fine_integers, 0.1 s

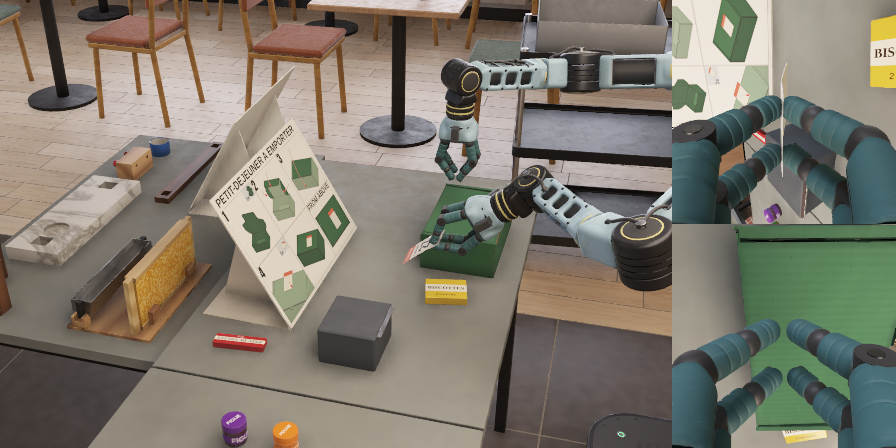R 580 -67 159, 0 0 -100, -100 2 0, 3, tips 19 -10 131, 19 10 131, -19 10 131, -19 -9 131. L 557 234 159, 81 0 -59, -59 1 -81, 0, tips 18 5 130, 19 -8 130, -19 -8 130, -19 5 130. Base. Camera 287 1698 1018, 27 -83 -49, -95 -30 -2
57986,-6720,15913,22000,-22398,-25,321,1855,-989,13129,1857,952,13097,-1857,987,13121,-1857,-900,13068,55653,23419,15899,-16525,16646,-8396,0,1839,506,13003,1857,-794,13036,-1857,-797,13038,-1857,515,13045,0,0,0

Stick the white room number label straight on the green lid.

58011,-6711,15915,22001,-22399,-34,332,1855,-985,13131,1857,979,13103,-1857,1005,13090,-1857,-936,13082,54521,16928,16119,-16508,16696,-8417,0,1841,244,12939,1857,-258,12864,-1857,-218,12823,-1857,109,12873,18,4,-1
